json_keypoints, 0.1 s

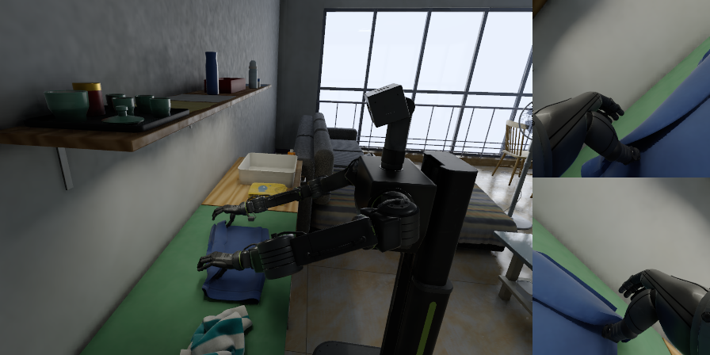R 690 -265 820, 57 8 -82, 81 11 57, 57, tips 13 4 105, 17 74 105, 3 74 106, -11 75 102, -23 74 92. L 623 79 819, 57 0 -82, -82 0 -57, 57, tips 12 -5 105, 18 -74 106, 3 -74 105, -11 -74 102, -23 -75 92. Base. Camera 306 910 1500, 14 -93 -35, -99 -15 2
{"right": {"points": [621.5, -274.8, 918.6, 658.4, -269.2, 798.2, 721.0, -260.5, 842.5], "thumb": [12.7, 4.5, 104.6], "index": [17.4, 74.2, 105.2], "middle": [3.5, 74.4, 105.6], "ring": [-10.9, 74.8, 101.8], "little": [-22.9, 74.5, 91.9]}, "left": {"points": [554.1, 79.0, 917.9, 591.2, 79.4, 797.5, 654.1, 79.4, 841.3], "thumb": [12.4, -4.8, 104.7], "index": [17.7, -74.0, 105.7], "middle": [3.5, -73.9, 105.4], "ring": [-10.8, -74.3, 101.8], "little": [-22.9, -74.5, 91.8]}, "base": [0.0, 0.0, 0.000]}

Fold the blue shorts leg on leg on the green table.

{"right": {"points": [628.9, -267.8, 918.3, 665.8, -262.4, 797.9, 728.5, -253.7, 842.3], "index": [17.4, 74.3, 105.2], "middle": [3.5, 74.5, 105.6], "ring": [-10.8, 74.9, 101.9], "little": [-23.2, 76.3, 91.8]}, "left": {"points": [565.5, 74.5, 916.9, 602.8, 74.8, 796.7, 665.4, 74.8, 840.3], "thumb": [12.4, -4.4, 104.7], "index": [17.7, -74.1, 105.7], "ring": [-10.8, -74.4, 101.8], "little": [-23.2, -76.5, 91.8]}, "base": [0.1, 0.0, 0.000]}
